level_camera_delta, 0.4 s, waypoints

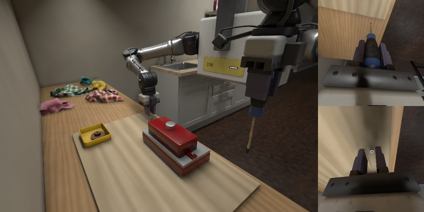R -59 366 769, 1 100 0, 82 0 57, 22. L 206 110 317, 0 100 0, 82 0 57, 29. Base. Camera 427, -1 40 92, 100 3 0

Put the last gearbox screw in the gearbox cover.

R500529500 L500500500500500500472 B500500500
